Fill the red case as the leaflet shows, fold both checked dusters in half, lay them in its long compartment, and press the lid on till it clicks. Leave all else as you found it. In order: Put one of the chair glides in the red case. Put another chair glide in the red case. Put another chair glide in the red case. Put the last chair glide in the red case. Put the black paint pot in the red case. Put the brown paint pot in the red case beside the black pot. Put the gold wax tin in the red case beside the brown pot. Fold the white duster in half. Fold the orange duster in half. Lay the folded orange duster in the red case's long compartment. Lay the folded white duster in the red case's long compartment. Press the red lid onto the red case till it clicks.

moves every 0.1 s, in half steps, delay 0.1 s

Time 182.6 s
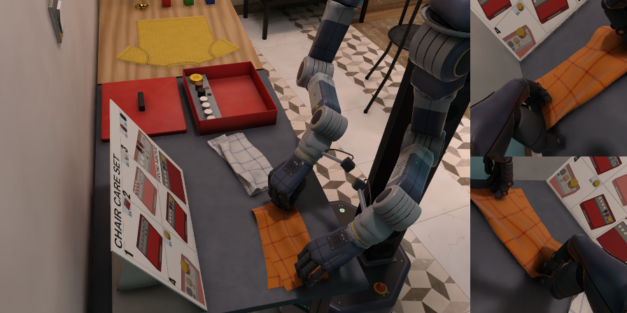C543 R538709429500600500418500443000t515533624i520547624m505546624r488547622l473549609e563671523 L552709384500600500599500516060t515491624i521415625m504416625r488415621l473413609e619672448

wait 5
L502500502
L502502502
L503500503
hold
L505496503
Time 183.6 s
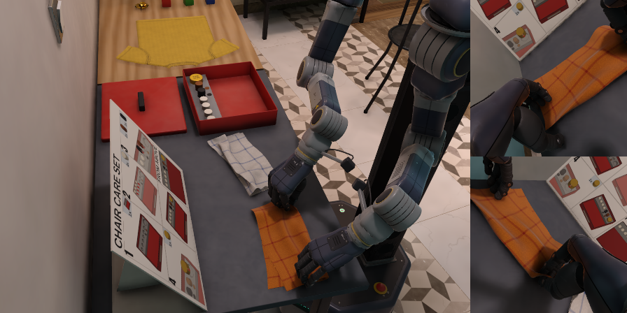C543 R538709429500600500418500443000t515533624i520547624m505546624r488547622l473549609e563671523 L552709385500600500599500516060t515491624i521415625m504416625r488415621l473413609e619672449

L507492504
L509488504
L511484504
L511472504
L509462504
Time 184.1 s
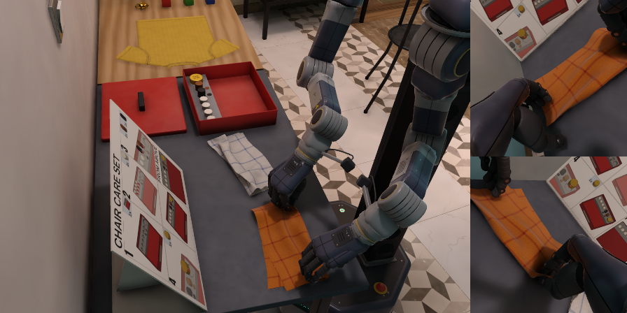C543 R538709429500600500418500443000t515533624i520547624m505546624r488547622l473549609e563671523 L555705385500600500599500516060t515491624i521415625m504416625r488415621l473413609e620671449

L505474505
hold
hold
L496500501500500498500
L472500496500504490500
